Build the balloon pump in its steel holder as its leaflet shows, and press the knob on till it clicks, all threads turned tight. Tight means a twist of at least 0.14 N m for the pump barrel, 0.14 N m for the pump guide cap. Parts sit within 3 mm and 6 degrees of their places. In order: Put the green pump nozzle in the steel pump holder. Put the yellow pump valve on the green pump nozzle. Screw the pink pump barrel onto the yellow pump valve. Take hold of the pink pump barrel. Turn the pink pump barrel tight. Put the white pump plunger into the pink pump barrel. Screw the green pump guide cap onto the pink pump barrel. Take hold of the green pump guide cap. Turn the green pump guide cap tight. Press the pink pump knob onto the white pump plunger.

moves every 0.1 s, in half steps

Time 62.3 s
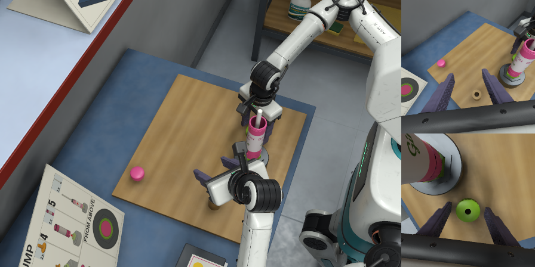C557 R539807452500600500437500578076e594718499 L504756393466571562588500548064e523761298

R500500500
R500500500500500500471
hold
hold
hold
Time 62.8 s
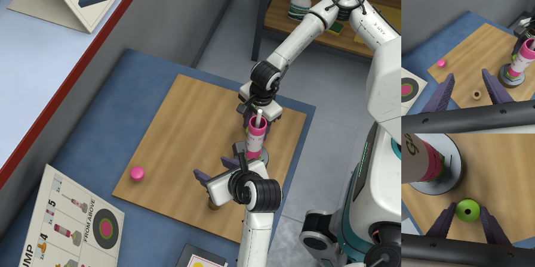C557 R540807452500600500437500578052e594718499 L504756393466571562588500548064e523761298

hold
hold
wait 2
R500480500500492500490
R500458500500484500500
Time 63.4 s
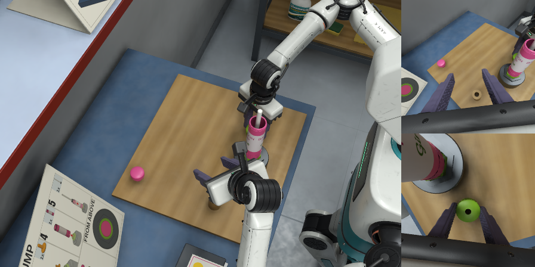C557 R539804452500600500434500575052e594717499 L504756393466571562588500548064e523761298

R500438500500476500500
R500426500500470498500
R498416498500466498500e509464496
R497414496500466500500e509462494
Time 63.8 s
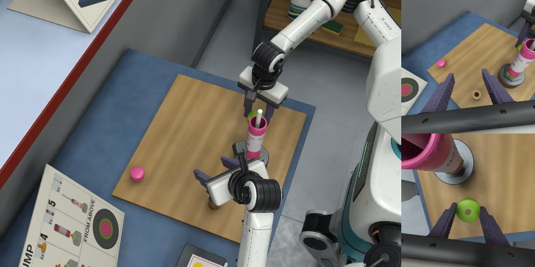C557 R539787452500600500418500558052e597711499 L504756393466571562588500548064e523761298

R498416492500466500500e504466491
R500418488500466500500e500468488
R497416484500466498500e495470485
R496418480500464498500e492468481
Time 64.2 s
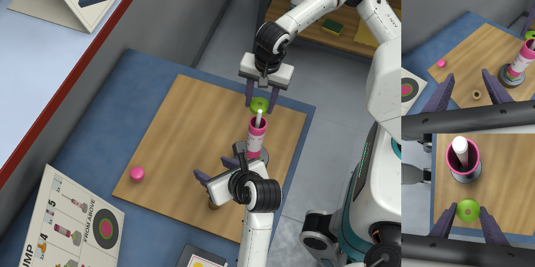C557 R539768449500600499406500534052e597704497 L504756393466571562588500548064e523761298

R495420476500464500500
R495420475502466500500
R495420473502466500500
R496422470500466500500
